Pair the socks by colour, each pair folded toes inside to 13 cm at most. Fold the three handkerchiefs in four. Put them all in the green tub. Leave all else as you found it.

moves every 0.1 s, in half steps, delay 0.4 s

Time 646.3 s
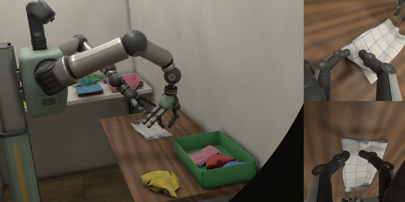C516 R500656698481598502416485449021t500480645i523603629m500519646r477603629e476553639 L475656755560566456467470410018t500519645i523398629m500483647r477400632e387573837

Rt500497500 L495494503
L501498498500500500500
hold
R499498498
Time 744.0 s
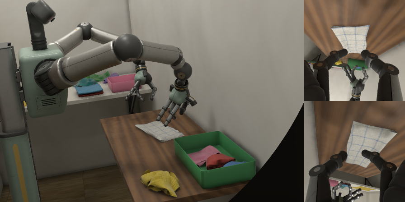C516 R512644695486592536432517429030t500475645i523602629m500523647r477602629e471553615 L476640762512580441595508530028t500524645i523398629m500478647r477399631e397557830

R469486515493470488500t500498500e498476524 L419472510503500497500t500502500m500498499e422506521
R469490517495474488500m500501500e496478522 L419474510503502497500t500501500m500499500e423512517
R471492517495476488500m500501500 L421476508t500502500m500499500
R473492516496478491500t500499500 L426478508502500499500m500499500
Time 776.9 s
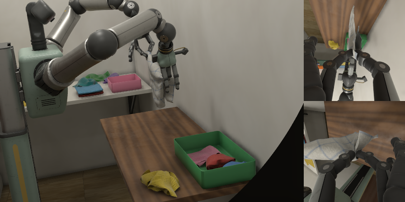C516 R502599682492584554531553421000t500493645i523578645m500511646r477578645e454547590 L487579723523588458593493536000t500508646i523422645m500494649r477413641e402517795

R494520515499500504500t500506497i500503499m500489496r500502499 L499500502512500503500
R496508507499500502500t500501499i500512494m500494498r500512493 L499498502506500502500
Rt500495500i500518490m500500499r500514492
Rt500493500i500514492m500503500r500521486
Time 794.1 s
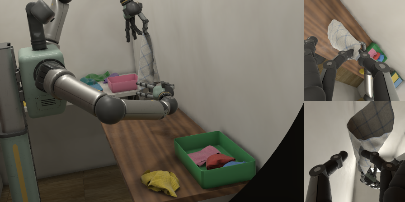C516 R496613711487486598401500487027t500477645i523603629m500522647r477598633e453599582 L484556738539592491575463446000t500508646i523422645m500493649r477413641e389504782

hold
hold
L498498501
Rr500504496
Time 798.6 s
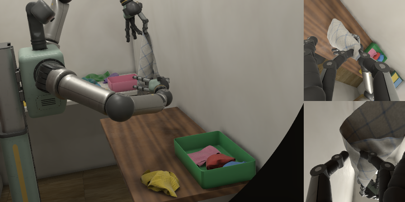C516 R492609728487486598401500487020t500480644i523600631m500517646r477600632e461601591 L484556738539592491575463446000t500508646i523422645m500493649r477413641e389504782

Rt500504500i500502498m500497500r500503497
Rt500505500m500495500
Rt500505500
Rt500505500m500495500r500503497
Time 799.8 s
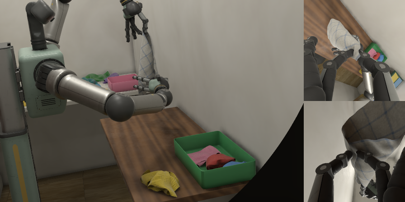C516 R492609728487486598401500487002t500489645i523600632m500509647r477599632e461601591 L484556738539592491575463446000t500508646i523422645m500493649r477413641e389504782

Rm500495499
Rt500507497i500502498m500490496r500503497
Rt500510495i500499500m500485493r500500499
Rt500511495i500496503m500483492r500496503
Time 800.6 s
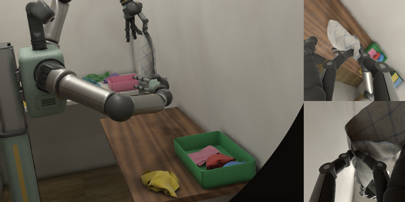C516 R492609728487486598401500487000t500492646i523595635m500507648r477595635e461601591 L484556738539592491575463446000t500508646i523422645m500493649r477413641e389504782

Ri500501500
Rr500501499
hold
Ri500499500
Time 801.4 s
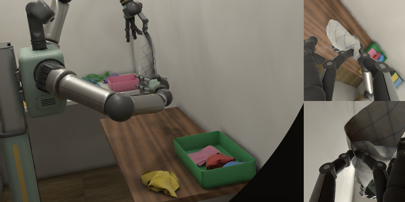C516 R492609728487486598401500487000t500492646i523588640m500507648r477585643e461601591 L484556738539592491575463446000t500508646i523422645m500493649r477413641e389504782

Ri500496502
hold
Ri500498501
hold
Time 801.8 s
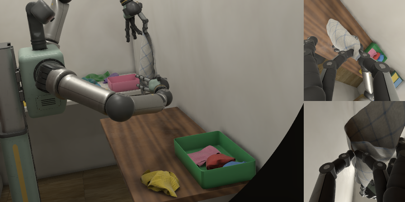C516 R492609728487486598401500487000t500492646i523582643m500507648r477584643e461601591 L484556738539592491575463446000t500508646i523422645m500493649r477413641e389504782

hold
hold
Ri500499500
hold
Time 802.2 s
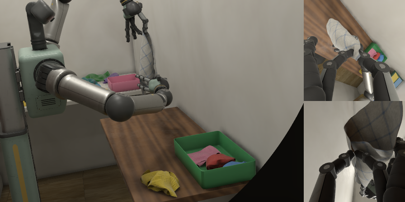C516 R492609728487486598401500487000t500492646i523579645m500507648r477584643e461601591 L484556738539592491575463446000t500508646i523422645m500493649r477413641e389504782

Ri500499500
hold
hold
hold
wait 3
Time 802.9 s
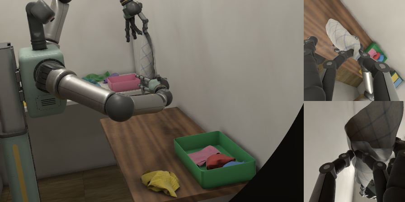C516 R492609728487486598401500487000t500492646i523577645m500507648r477584643e461601591 L484556738539592491575463446000t500508646i523422645m500493649r477413641e389504782

R501498498498500499500 L497500503501502498500
R502498494496500501500 L497502503501506498500
R503496490494498500500 L497502503501508498500
R503496488492498498500 L497504503501510496500
R505498489490500497500 L497504503501512496500
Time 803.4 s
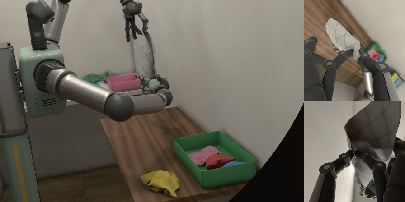C516 R492609728487487598401500487000t500492646i523577645m500507648r477584643e461601591 L484556738540591491575462445000t500508646i523422645m500493649r477413641e388504782

R505498489490500497500 L498504506501514496500
R508496486490498497500 L498504506501514496500
R508498484488498499500 L498506506501514496500
R508496484488498499500 L498508506501516496500
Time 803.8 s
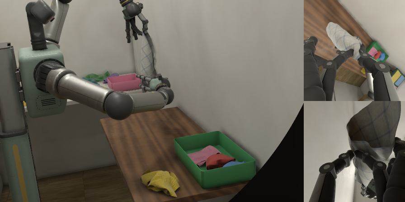C516 R493609725487493599401500487000t500492646i523577645m500507648r477584643e460598589 L485557738541591488569461439000t500508646i523422645m500493649r477413641e388504785

R506496485486498496500 L498508506501518496500
R508496484486498496500 L500508506501518496500
R511496482486498498500 L500510508502520494500
R511496482484498498500 L500512508502520494500
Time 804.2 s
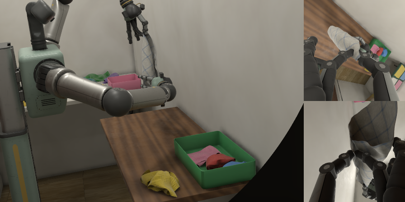C516 R495609722485500599401500485000t500492646i523577645m500507648r477584643e459594587 L485559739541590485562460432000t500508646i523422645m500493649r477413641e387506788

R509496482482498497500 L500512508502520494500
R511496482482498497500 L500510508502522494500
R511496480484498498500 L500512508503524495500
R511496482483498495500 L500514506503524495500
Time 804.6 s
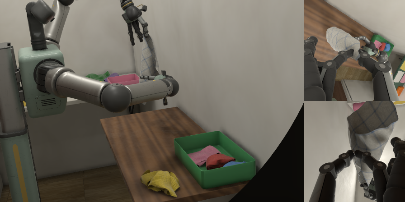C516 R498609718484511598401500484000t500492646i523577645m500507648r477584643e459590586 L486561740542589480549459423000t500508646i523422645m500493649r477413641e387508793

R511496482483498495500 L502516507502524494500
R511494482482498497500 L502516509500524492500
R511494480480496497500 L501516511500524492500
R511492482480496497500 L502518509501524490500
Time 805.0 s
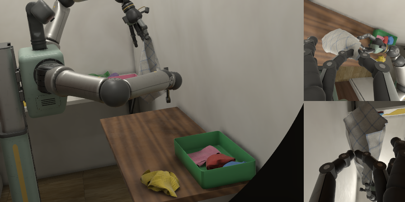C516 R501609714483524596402500483000t500492646i523577645m500507648r477584643e459585585 L486564741542587475534459415000t500508646i523422645m500493649r477413641e387510797

R511492482481498495500 L504520509501524490500
R511494482481498495500 L504520509501524490500m500518491
R511492482481496495500 L504520509499524489500e501516521
R510492484480496497500 L504522509499524489500
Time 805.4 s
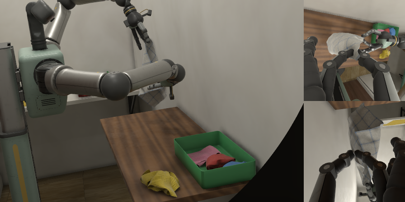C516 R504609709482537591402500481000t500492646i523577645m500507648r477584643e460579587 L488568743542585467515458410000t500508646i523422645m500493649r477413641e387514802

R510492484480496497500e512458524 L504522509499524489500
R510492484479498494500 L504524509499526489500
R510488486479498494500 L506524508501526490500
R509490488481496495500 L504524507501524490500
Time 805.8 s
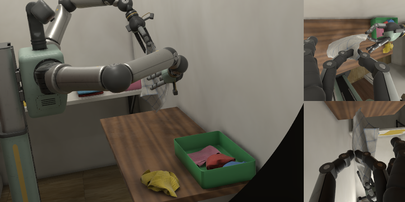C516 R507608705481550584402500478000t500492646i523577645m500507648r477584643e462573589 L489573744541582460496458410000t500508646i523422645m500493649r477413641e387517807

R507490489481496495500 L504522507499524489500
R508490492481498495500 L504524507499524487500
R507492496483498495500 L504522507501522488500
R505490495483496495500 L505522505501520488500
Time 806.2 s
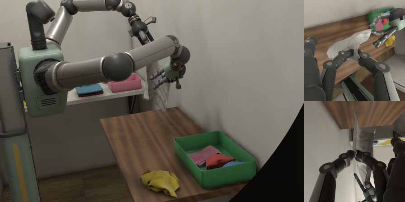C516 R509607701481563576403500476000t500492646i523577645m500507648r477584643e464564594 L491578746539579452476459412000t500508646i523422645m500493649r477413641e389521811

R506490493483496495500 L505520505499518487500e513524514
R505488495485496494500 L505520505501518488500e516532519
R505488495485496494500 L503520505501518488500
R505488495485496496500 L503520505501518490500
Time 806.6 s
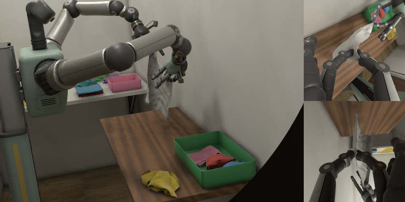C516 R512605699482574565404500474000t500492646i523577645m500507648r477584643e466557600 L492584747537575445456462419000t500508646i523422645m500493649r477413641e390525814

R503488497485498496500 L503520505501518490500
R503488497486498496500 L503518505501516490500
R503488497487498495500 L503518503501516490500
R502488499487498495500 L503516503501516490500
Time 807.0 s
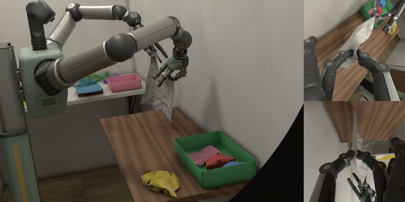C516 R513604698483580557404500471000t500492646i523577645m500507648r477584643e466550607 L494588748535573441444466425000t500508646i523422645m500493649r477413641e392531818

R502488499488498497500 L503516503501514490500
R502488499490498497500 L501516502500512492500
R502490499491498496500 L501514502500512492500
R501490498491498496500 L501512502500512492500
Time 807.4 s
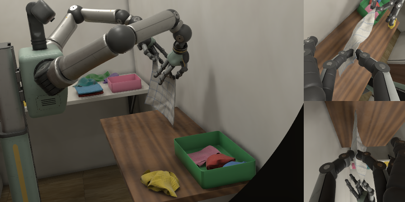C516 R515602697485586548405500470000t500492646i523577645m500507648r477584643e466544613 L495592748533570437432471432000t500508646i523422645m500493649r477413641e394533819

R500490500490498497500e495472536 L502510501500510492500
R499490502490498497500e493470535 L502510501500510494500
R500490500492498498500e494476530 L501510502502508494500
R500494500494498498500 L500506500501508496500
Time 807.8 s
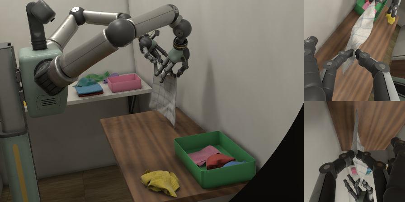C516 R516600697486590542405500468000t500492646i523577645m500507648r477584643e466540618 L496596749531568434425476439000t500508646i523422645m500493649r477413641e396536820

R500494500497498497500 L499504498501506496500
L498504499
R497498497498500499500
L498498499
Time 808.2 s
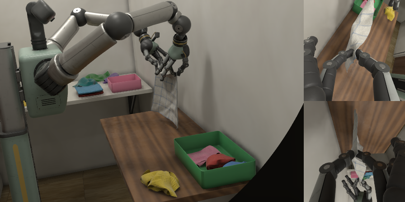C516 R516598697487592536406499467000t500492646i523577645m500507648r477584643e465534623 L496598749530567432420479444000t500508646i523422645m500493649r477413641e397537820

hold
hold
hold
hold
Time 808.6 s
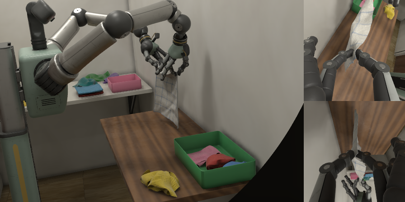C516 R516598697487593535406500467000t500492646i523577645m500507648r477584643e464534624 L497599749530567432419480445000t500508646i523422645m500493649r477413641e397537820

L499498498
R497500497
hold
hold
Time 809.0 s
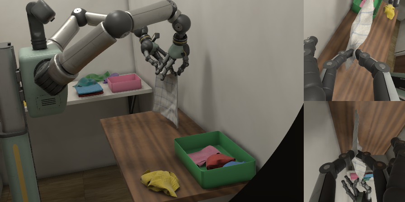C516 R516598697487593535406500467000t500492646i523577645m500507648r477584643e464534624 L497598749530567432419480445000t500508646i523422645m500493649r477413641e397537820

R498498499
hold
hold
R496502499 L498502499
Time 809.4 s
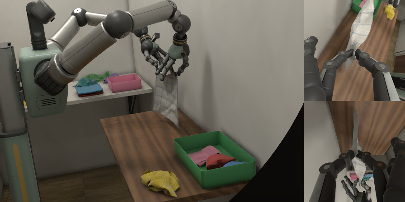C516 R516598696487593535406500467000t500492646i523577645m500507648r477584643e464534624 L497598749530567432419480445000t500508646i523422645m500493649r477413641e397537820

R497506497502500501500 L499506502
R499510496 L501510502
R499514496502500501500 L501514502
R499516496502500501500 L501516504
R499516496502500501500 L503516505
